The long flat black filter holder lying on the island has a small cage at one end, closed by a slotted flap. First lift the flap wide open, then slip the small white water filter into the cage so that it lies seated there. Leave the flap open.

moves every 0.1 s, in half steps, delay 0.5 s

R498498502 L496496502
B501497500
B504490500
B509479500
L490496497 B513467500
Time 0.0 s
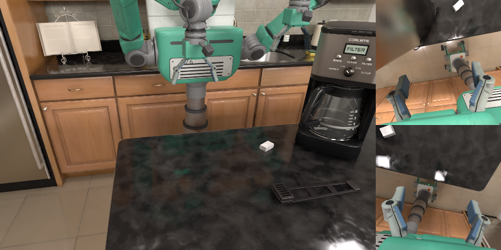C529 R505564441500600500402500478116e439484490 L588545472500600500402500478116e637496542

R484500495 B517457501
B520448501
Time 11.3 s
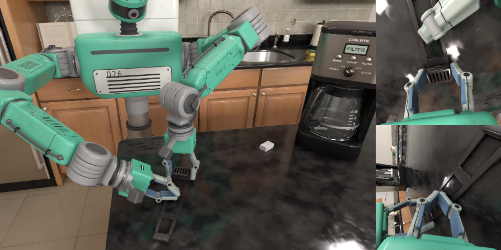C529 R492611366583554516448584486000e378555401 L495610384500600500402500518053e544524447

L503482510465500507500e535470533
L503486512453500510506e538460543
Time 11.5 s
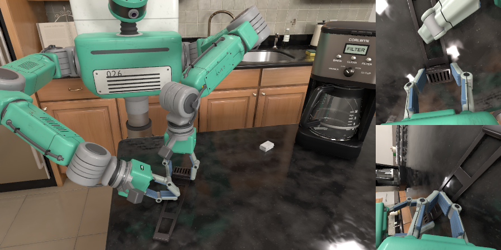C529 R492611366583553516448584486000e378556401 L495610384500600500402500518053e543524447

L503488516449500511500e528454546
L504490520451500510500e498440544
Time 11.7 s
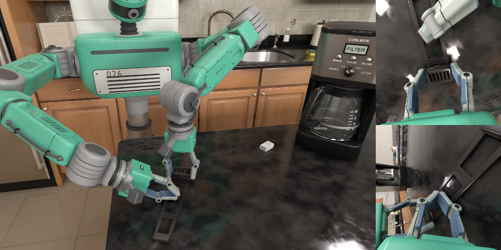C529 R492611366583553516448585486000e378556401 L495609384500600498402501518053e544523448

L504492522459502508500e483444536
L504494524470502507500e498472522
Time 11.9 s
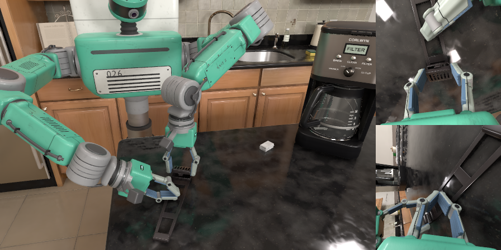C529 R492611366583553516448585486000e378556401 L495607385499600490402501518053e546519450

L504496522482502504500e517500511
L504498522492502503500e519506508
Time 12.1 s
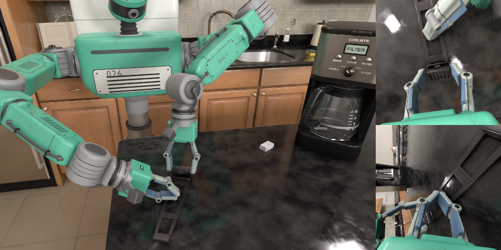C529 R492611366583553516448585486000e378556401 L495606386496596473402501518053e550515455

L504502524
L504504524
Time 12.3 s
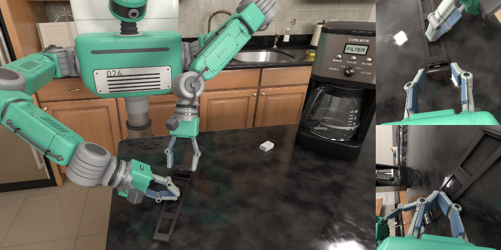C529 R492611366583553516448585486000e378556401 L496605387492589456402501518053e551509460

L504506522
L502508518
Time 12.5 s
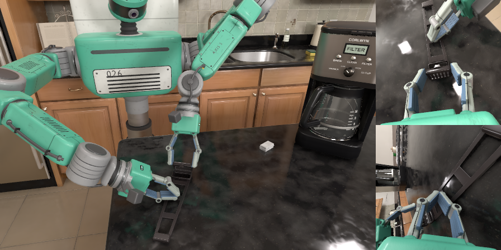C529 R492611366583553516448585486000e379556401 L496604390491583445402501518054e550505463

L501508516
L501508512
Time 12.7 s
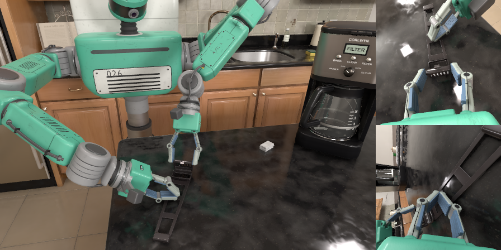C529 R492611366583553516448585486000e378556401 L497604392490581442402501518054e552505464

L501508512
hold
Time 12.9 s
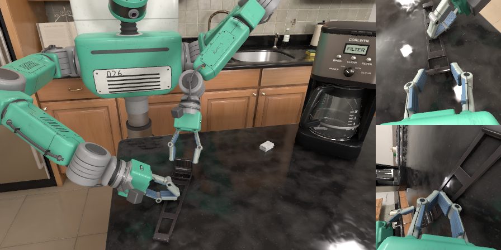C529 R492611366583553516448585486000e378556401 L497604394490581442402501518054e554506465

hold
hold
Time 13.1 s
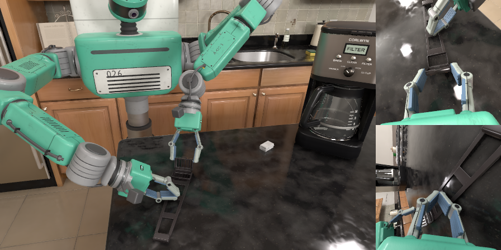C529 R492611366583553516448585486000e379556401 L497605395490581442402501518054e555506465

R498502502
R498486502 L500502504502498500500
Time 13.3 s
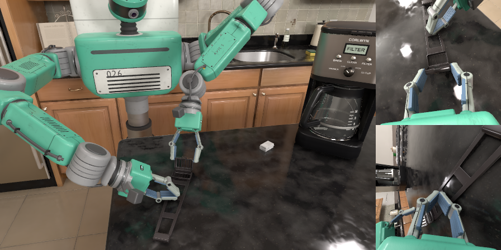C529 R492611366583553516448585486000e378556401 L497606396489580441402500518054e556507465

R494454505498500504500 L506502501502494500500
R483420508499500506500 L512502499502486500500
